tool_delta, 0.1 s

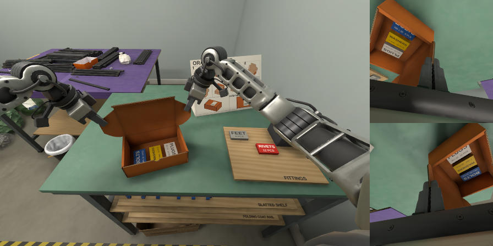R 11 335 457, -36 93 9, -17 3 -99, 2. L -290 334 368, 25 93 28, -68 -3 73, 2. Base. Head -15 43. Camera 524, 0 68 74, 100 0 0

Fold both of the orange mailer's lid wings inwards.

R499524503519497539498 L498476503481497462498 B500500500
